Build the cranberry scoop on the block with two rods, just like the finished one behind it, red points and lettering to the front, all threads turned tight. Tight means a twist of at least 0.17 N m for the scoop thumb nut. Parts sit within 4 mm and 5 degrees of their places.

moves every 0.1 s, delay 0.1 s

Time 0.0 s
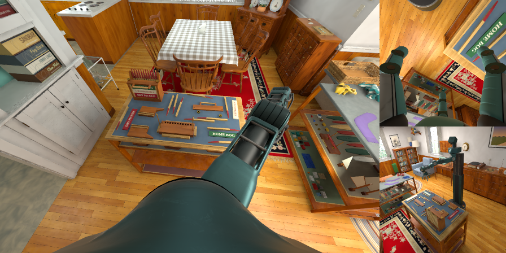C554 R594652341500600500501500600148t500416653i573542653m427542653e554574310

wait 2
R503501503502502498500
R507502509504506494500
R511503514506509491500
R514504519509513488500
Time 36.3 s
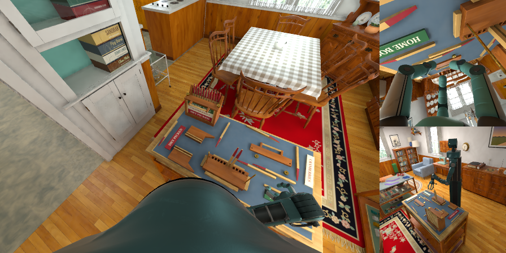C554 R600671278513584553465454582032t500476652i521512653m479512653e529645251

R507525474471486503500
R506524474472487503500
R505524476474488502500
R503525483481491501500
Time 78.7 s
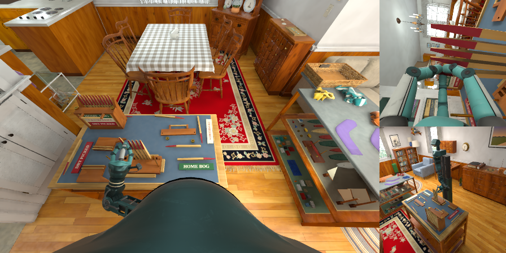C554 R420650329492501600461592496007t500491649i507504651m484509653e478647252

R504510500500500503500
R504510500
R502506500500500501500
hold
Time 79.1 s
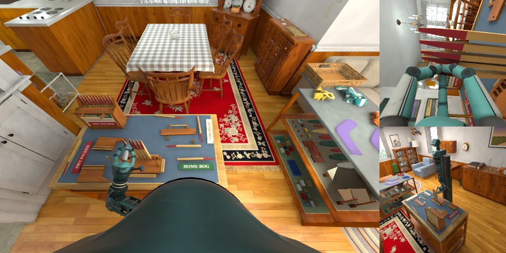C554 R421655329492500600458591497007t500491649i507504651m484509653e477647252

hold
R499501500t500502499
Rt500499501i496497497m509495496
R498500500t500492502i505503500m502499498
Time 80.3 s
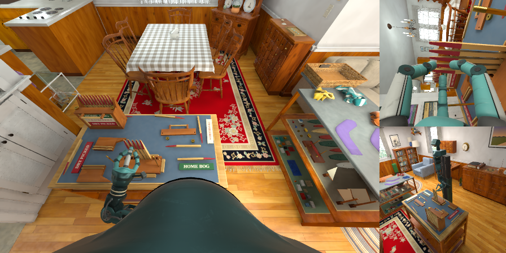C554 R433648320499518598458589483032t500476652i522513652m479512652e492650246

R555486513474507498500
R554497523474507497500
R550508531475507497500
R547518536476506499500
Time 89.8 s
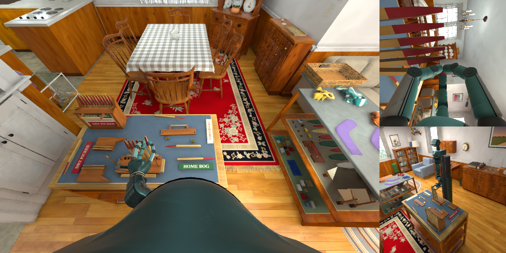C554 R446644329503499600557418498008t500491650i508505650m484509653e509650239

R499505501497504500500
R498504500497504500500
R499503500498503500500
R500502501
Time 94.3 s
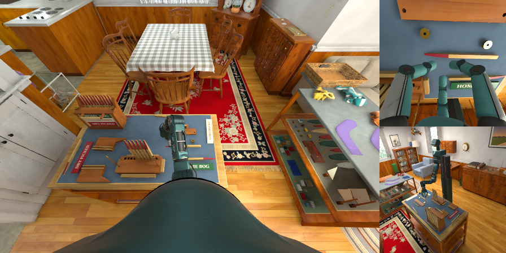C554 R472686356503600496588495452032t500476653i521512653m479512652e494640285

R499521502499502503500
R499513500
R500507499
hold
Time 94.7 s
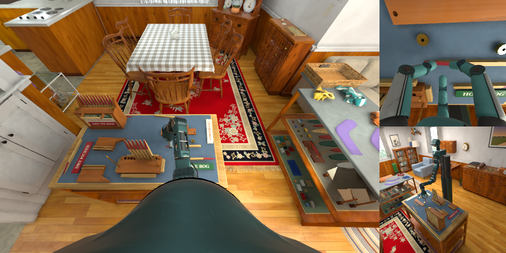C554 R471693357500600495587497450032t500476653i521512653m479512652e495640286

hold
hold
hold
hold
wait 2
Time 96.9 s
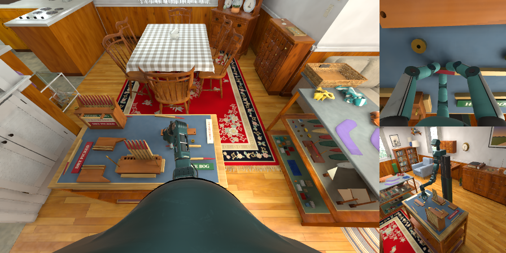C554 R471700358500600496587498450016t500485653i514508653m485509654e495639286

Ri494497499
Ri494496499
R499503497i496498499
Rt500504498i494496496m507496496
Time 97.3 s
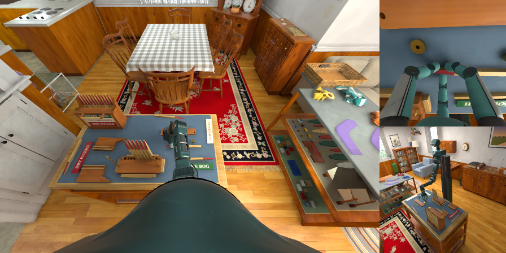C554 R471700358500600496587498450016t500484653i512507654m484509654e495639286

Rt500508497i490494494m511493494
Rt500509496i487493493m514492493
hold
hold
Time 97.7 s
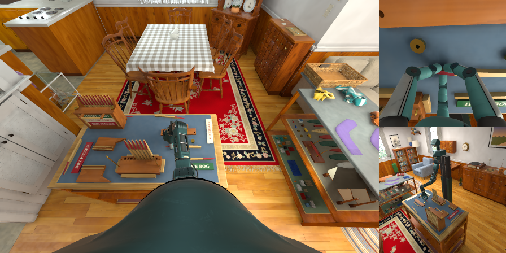C554 R471700357500600495587497450009t500489651i509505652m485509653e495639286

R499492499
R499483500500498498500m514492493
R500477503502492494500
R502476505503486489500
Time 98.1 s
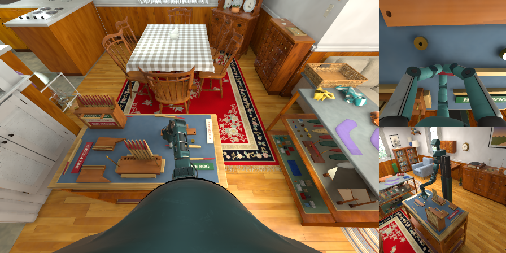C554 R471695358504600496589494455008t500490650i508504652m484509654e494639287

R502477507503481484500
R503480508503477481500
R503482508504476480500
R502482508504476480500
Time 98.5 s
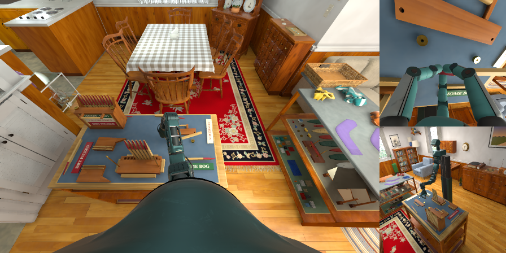C554 R474686361530595508595472484008t500490650i508504652m484509654e489636290

R502481508504475479500
R503481508503475479500
R503481508503476480500
R503480508503477479500
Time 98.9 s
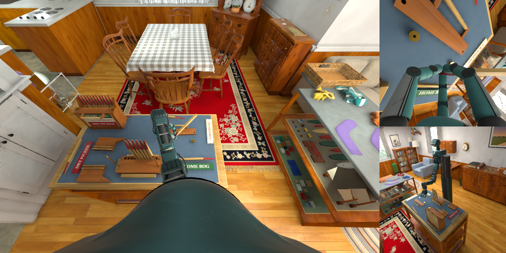C554 R475677365551582528582444515008t500490650i508504652m484509654e483634292

R503480508503477479500
R503480508502477479500
R503480507502477478500
R502479507502477478500
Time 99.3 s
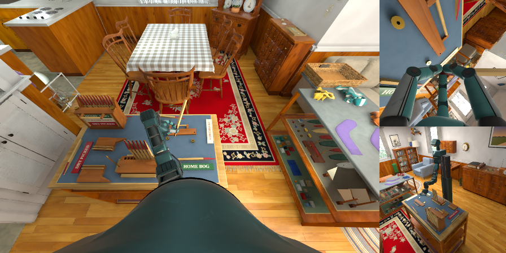C554 R477667370560562550551422536008t500490650i508504652m484509654e479634289

R501479507501477478500
R501479506501477478500
R501478505500478477500
R500477503500478477500
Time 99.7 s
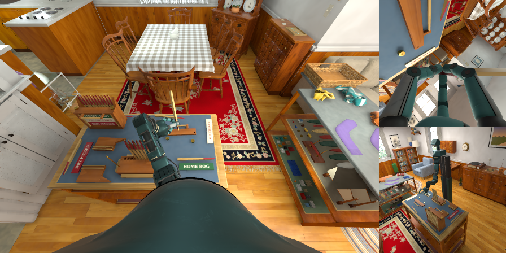C554 R477657373556542571508411546008t500490650i508504652m484509654e477637285

R498477501499479476500
R495476498498479476500
R492475494497480475500
R490475490497481475500
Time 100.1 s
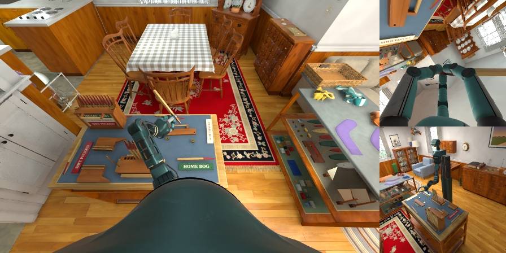C554 R475646372543526587462418543008t500490650i508504652m484509654e478640278

R487476486496482474500
R484476483495482474500
R479476480495483474500
R474477477495485473500
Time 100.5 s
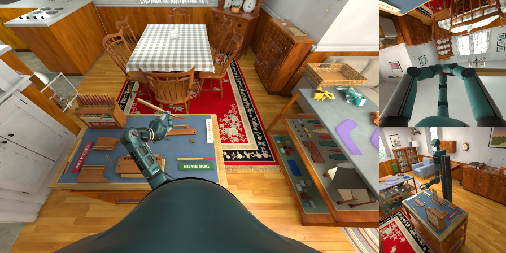C554 R467636365526519595424443533008t500490650i508504652m484509654e477643271

R466478475494486472500
R459479473494487471500
R454481472495489472500
R451484472495490472500
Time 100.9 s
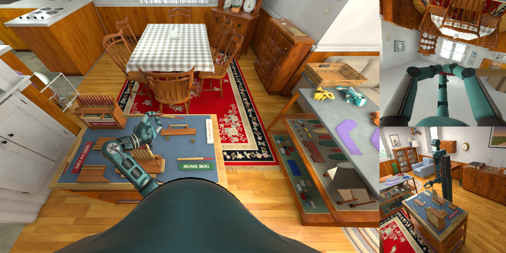C554 R450626354516519597403483519008t500490650i508504652m484509654e471642266

R449488471496491471500
R450492471498492470500
R453497472500492470500
R457502473501492470500
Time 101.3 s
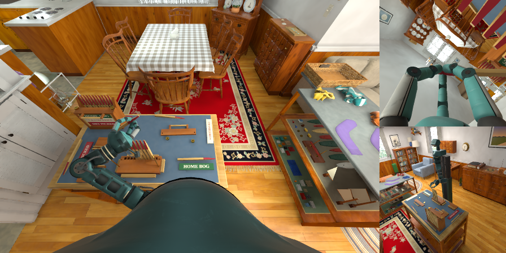C554 R429623341512517598404527507008t500490650i507504652m484509654e462639261

R463508475503492470500
R469514477504492470500
R476519479504491470500
R481522481504491470500
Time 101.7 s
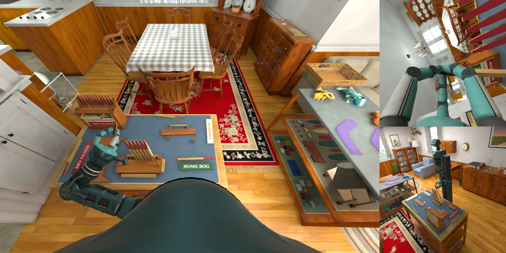C554 R414628331506508600426567499008t500490650i507504651m484509654e461640255

R486525484505492471500
R491527488505493473500
R501527498504495481500
R510525506502497490500
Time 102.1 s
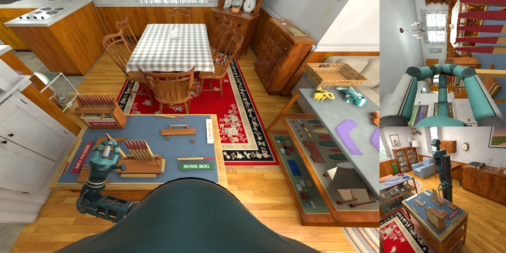C554 R410639326498500600457590499008t500490650i507504651m484509654e467643253

R511518508
R508510506
R504505503
R502502501
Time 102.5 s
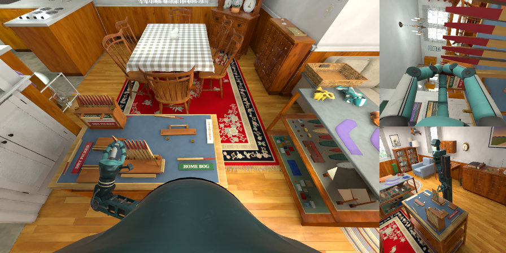C554 R414644328496500600459591499008t500491650i507504651m484509654e470644253

hold
hold
R501503501500497499500
R501506501499495498500
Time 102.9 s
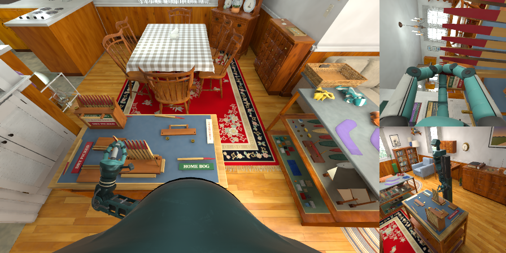C554 R414645329495500600460592498008t500491650i507504651m484509654e471645253

R502505501
R501502500
hold
hold
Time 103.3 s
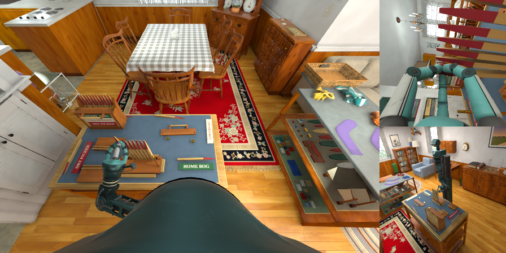C554 R414646329492501600461592496008t500491650i507504651m484509654e473645252

hold
hold
R501502500501499500500
R501505500
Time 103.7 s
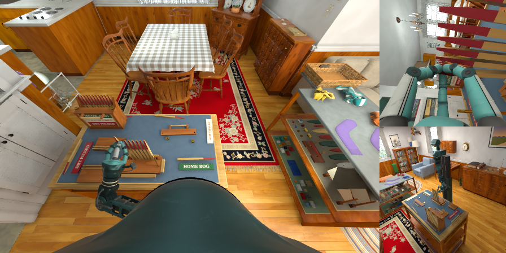C554 R414647329492501600461592496008t500491650i507504651m484509654e473645252

R502507501
R502508501500500501500
R503509500500500502500
R503510500500500503500
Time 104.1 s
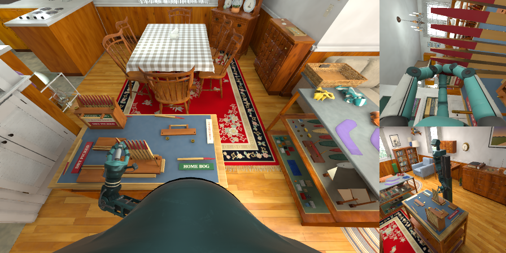C554 R415650329491500600460591497008t500491650i507504651m484509654e473645253

R504511500
R504510500500500502500
R503506500
hold
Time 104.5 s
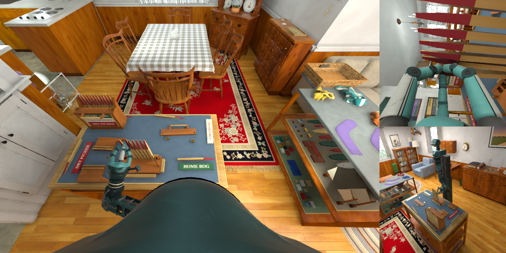C554 R416654329491500600457590497008t500491650i507504651m484509654e472645253

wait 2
R499500499t500502499i493496495m513493493
R498500499t500496501i500500498m507496496
R498500500t500490502i508505500m500500498
R499500499t500489502i511506501m497502499
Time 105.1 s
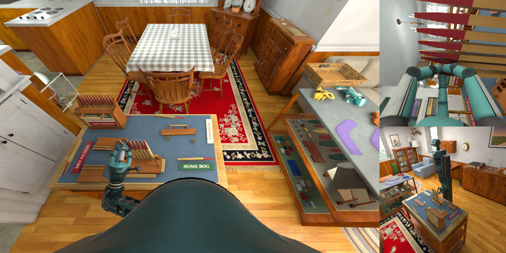C554 R416654329491500600457590497010t500489650i508505651m484509653e472645253

R500498491t500490502i511506502
R504495483499501501500t500496501i509505502
R514491480495503502500i505503501
R525486480491506502500i501501500
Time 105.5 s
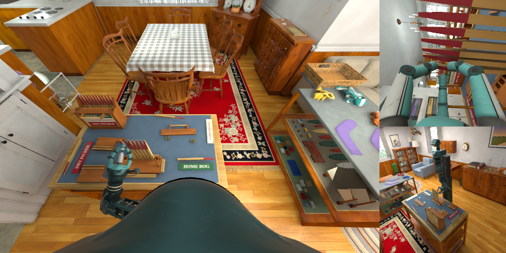C554 R417653324492501600456590496028t500478653i520511653m481511652e476647250

R539482486486509503500t500501500i498499500
R550480494482512504500
R555482501479512505500
R557485505478512505500
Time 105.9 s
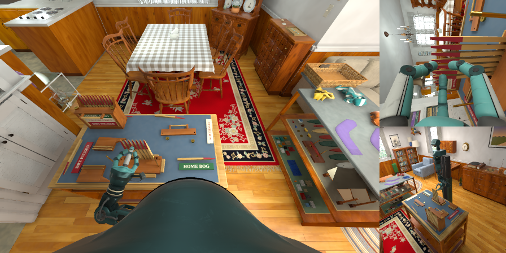C554 R435646319505524597450585481027t500479653i519511653m481511653e490650247

R558493509477511505500
R558502512476511505500
R556511513476511505500
R554518515477510505500
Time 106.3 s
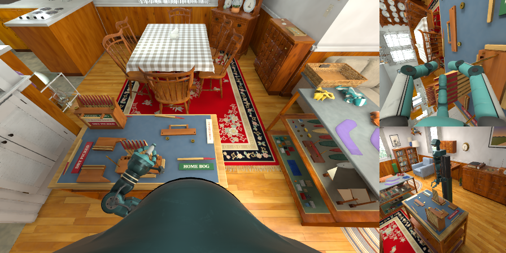C554 R461646323516558580440570462026t500479653i519511653m481511653e497650246

R553524515477509505500
R551528515478509505500
R550529514478509505500
R551531513479508505500
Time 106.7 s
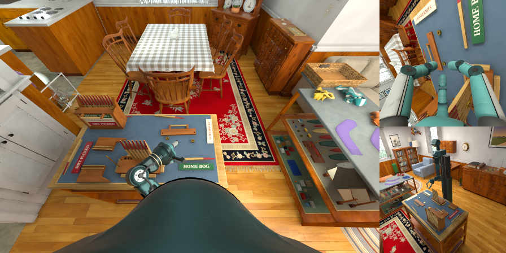C554 R483657328519582553429549449026t500479653i519511653m481511653e499650246

R551532513479508506500
R551532512480507507500
R552531511481506508500
R553532509481506508500
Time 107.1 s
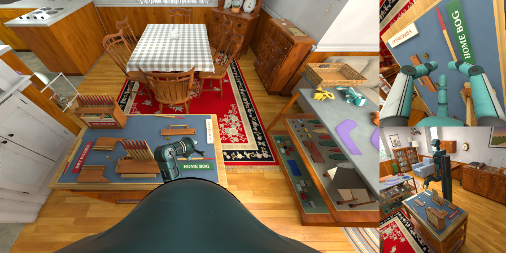C554 R505671332514596523421525445026t500479653i519511653m481511653e498650253

R552532508482505508500
R547531506484504508500
R533530504489503506500
R518527502495502503500
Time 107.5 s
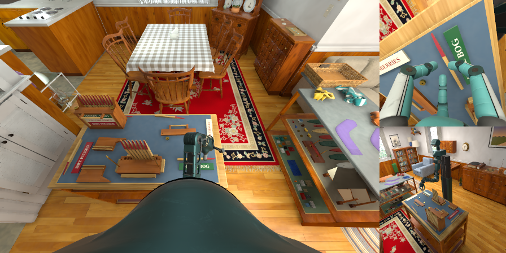C554 R525685334501600498416500446026t500479653i519511653m481511653e503648264

R507521500498501500500
R502513499
R500506499
R500502500
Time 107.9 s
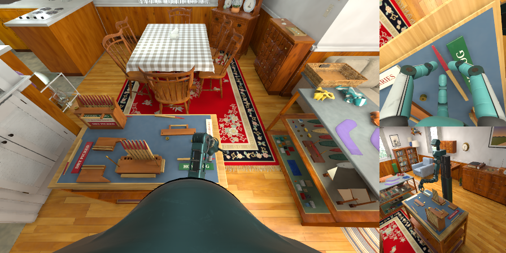C554 R528693334500600494415497447026t500479653i519511653m481511653e503648264

hold
hold
R500500500
hold
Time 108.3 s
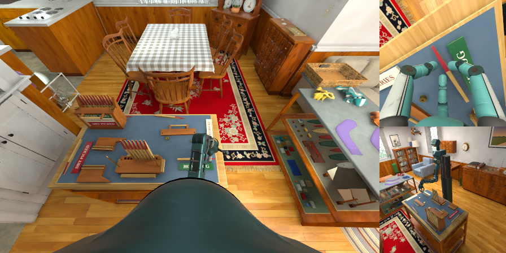C554 R528693334501600494415498447026t500479653i519511653m481511653e503648264

R500501500
R500508501500500501500
R500514502
R500517502
R500516501
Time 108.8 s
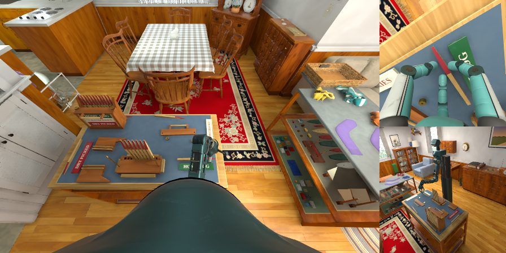C554 R528698335500600494415497447026t500479653i519511653m481511653e503648264

R500510500
hold
Rt500499500
Rt500502500i497498500m502499500
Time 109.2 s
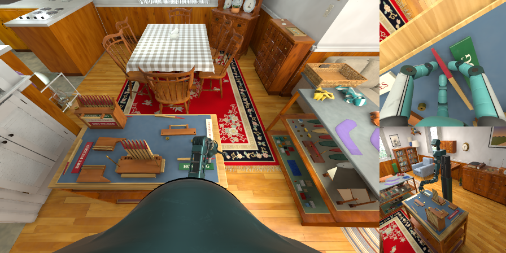C554 R528700335500600495415497447026t500479652i519511653m481511652e503648264

Rt500504500i495497500m504498500
hold
Rt500505500i495497500m504497500
Rt500505500i495497500m504497500
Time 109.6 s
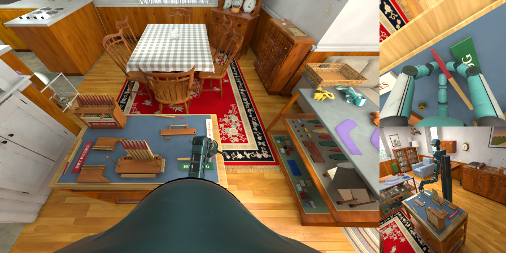C554 R528700335500600495415497447019t500482653i515508653m484509653e503648264

Rt500506500i499500500m505497500
Rt500501499i500500499m505497499
Rt500500499m506496499
Rm506497499
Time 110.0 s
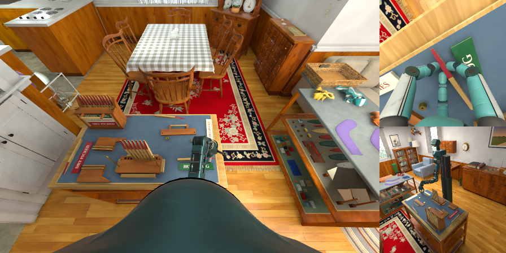C554 R528700335500600495415498447016t500483653i516509654m488507653e503648264

hold
Rt500504498i494496497m504498497
Rt500507497i489494495m508496495
Rt500509496i486492493m511494493
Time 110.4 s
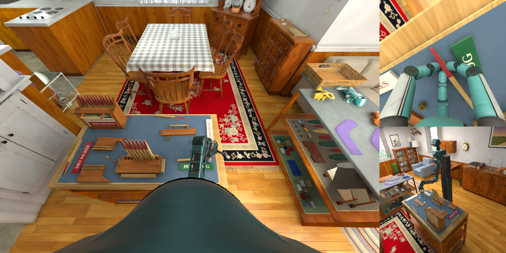C554 R528700335500600495415497447013t500486651i515509653m490506652e503648264

hold
hold
R500501499
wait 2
R499492499501500500500
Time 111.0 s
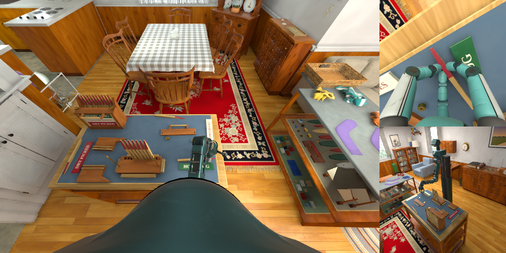C554 R528700335500600495415497447010t500488650i515509653m491505651e503648264

R497482500502499499500
R490473503505496495500
R482467504509493491500
R473464504514490487500
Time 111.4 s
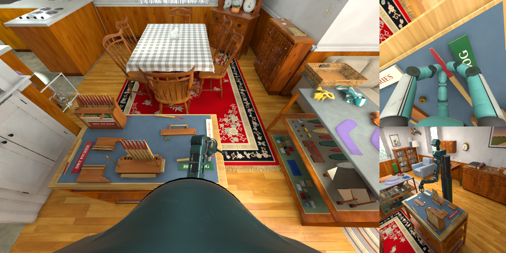C554 R525692336505600500417504444009t500489650i515509653m492505651e501649260

R465464503517487483500
R462464501519484482500
R463464500519483482500
R464465499519483482500
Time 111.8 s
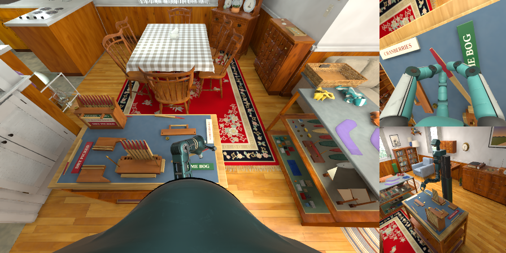C554 R511676337526592529435539434009t500489650i515509653m492505651e500650247

R464465498519483482500
R464466497519483483500
R463467496519483483500
R462469495519483483500
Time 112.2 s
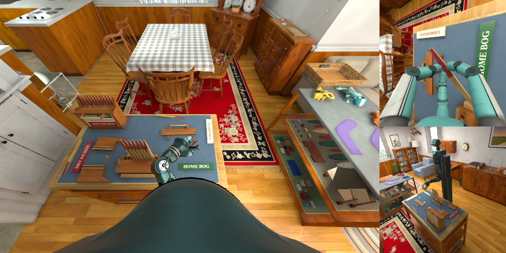C554 R496660337537571560466571438009t500489650i515509653m492505651e505650238

R461471494519483483500
R460473492519482482500
R460475491519482482500
R460479488519482483500
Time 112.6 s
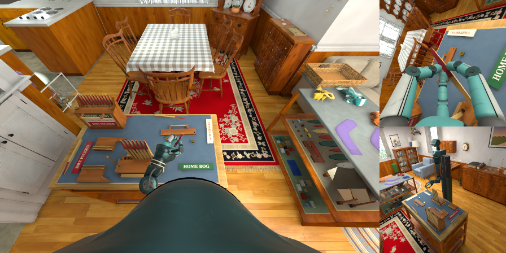C554 R479646335533540585502590457009t500489650i515509653m492505651e511649236

R459483485519482483500
R459489482517482483500
R460498482514484484500
R467508492509489489500
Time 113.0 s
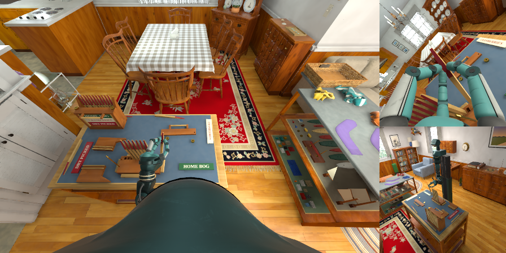C554 R461639328516509598533593486009t500489650i515509653m492505651e515649236

R476515503504494495500
R485514508
R492510506
R497505503500500500500
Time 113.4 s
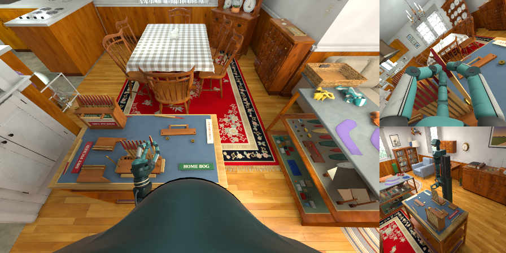C554 R451644328508502600541591495009t500489650i515509653m492505651e511649239

hold
hold
hold
hold
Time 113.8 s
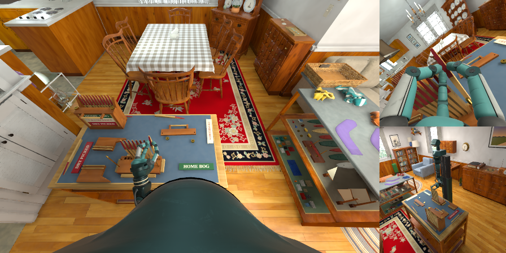C554 R451645329508502600541591495009t500489650i515509653m492505651e510649239

R499505501499500501500
R499508501499500502500
R499506501
hold
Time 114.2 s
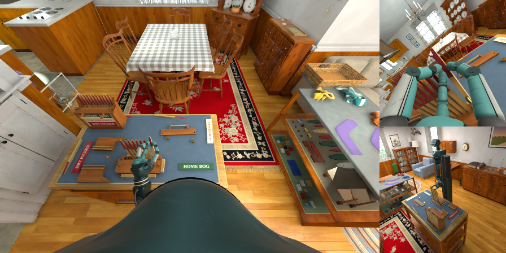C554 R450647329508503600539592494009t500489650i515509653m492505651e509650239

hold
hold
R500503500
R499506499
R499507499
